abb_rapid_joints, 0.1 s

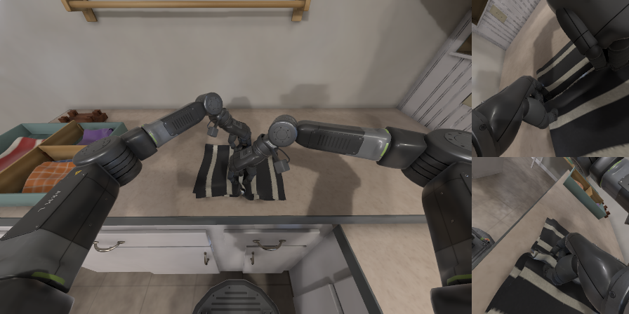R joints 93 35 -94 104 106 -53 -26, 412 -17 13, 0 0 -100, 0 100 0, 3, tips 16 34 121, 17 61 122, 6 43 70, -10 40 63, -21 39 57. L joints 84 14 -76 60 101 -66 -52, 578 -19 13, 12 0 -99, 0 100 0, 7, tips 16 -31 121, 16 -62 122, 6 -44 71, -10 -40 63, -21 -39 57. Torso joints 306. Base. Head 0 42. Camera 91 -1 436, 72 0 -69, 0 -100 0
T_ROB_R: MoveAbsJ [93.3,35.1,-93.9,104.4,105.6,-52.7,-26.1], vmax, fine, tool0;
T_ROB_R: g_MoveTo 3.1;
T_ROB_R: Set_thumb [16.0,34.3,121.1];
T_ROB_R: Set_index [16.5,61.3,122.2];
T_ROB_R: Set_middle [6.4,43.5,70.3];
T_ROB_R: Set_ring [-9.7,40.2,62.9];
T_ROB_R: Set_little [-20.9,39.3,56.5];
T_ROB_L: MoveAbsJ [83.7,14.1,-76.0,60.1,100.6,-66.3,-51.6], vmax, fine, tool0;
T_ROB_L: g_MoveTo 6.5;
T_ROB_L: Set_thumb [15.9,-31.4,121.5];
T_ROB_L: Set_index [16.2,-62.4,122.4];
T_ROB_L: Set_middle [6.4,-43.5,70.8];
T_ROB_L: Set_ring [-9.6,-40.4,62.9];
T_ROB_L: Set_little [-20.8,-38.9,56.9];
Set_torso [306.2];
Set_base [0.0,0.0,0.0];
Set_head [0.1,42.0];

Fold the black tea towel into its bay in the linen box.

T_ROB_R: MoveAbsJ [93.0,35.2,-93.9,104.4,105.5,-52.4,-26.3], vmax, fine, tool0;
T_ROB_R: g_MoveTo 4.0;
T_ROB_R: Set_thumb [15.5,33.4,122.8];
T_ROB_R: Set_index [16.0,63.6,123.8];
T_ROB_R: Set_middle [6.5,43.5,68.1];
T_ROB_R: Set_ring [-9.7,40.3,60.1];
T_ROB_R: Set_little [-20.2,39.8,54.9];
T_ROB_L: MoveAbsJ [83.7,14.0,-76.3,60.0,100.4,-66.4,-51.6], vmax, fine, tool0;
T_ROB_L: g_MoveTo 2.3;
T_ROB_L: Set_thumb [15.9,-33.3,122.1];
T_ROB_L: Set_index [16.2,-61.2,123.0];
T_ROB_L: Set_middle [6.5,-43.6,68.6];
T_ROB_L: Set_ring [-9.6,-40.4,60.2];
T_ROB_L: Set_little [-20.5,-39.5,54.7];
Set_base [0.0,0.2,0.0];
